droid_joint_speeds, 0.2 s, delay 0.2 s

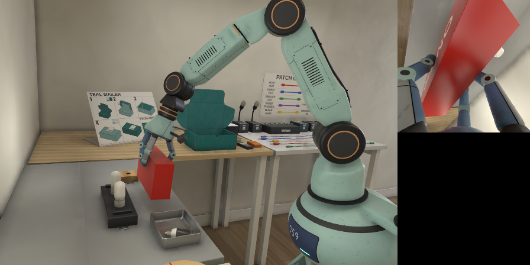R joints 25 16 108 32 32 -57, 488 -176 129, 37 6 -93, 92 12 37, 36, tips 0 -64 146, 4 4 146, -5 5 146. Torso joints 186. Camera 570 685 412, -26 -94 -20, -96 26 7

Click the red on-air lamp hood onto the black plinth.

[-0.23, 0.16, -0.62, -0.40, 0.37, 0.62, 0.68, 0.000, 0.000, 0.000, 0.000, 0.000, 0.000, 0.000, 0.000, 0.000, 0.000]
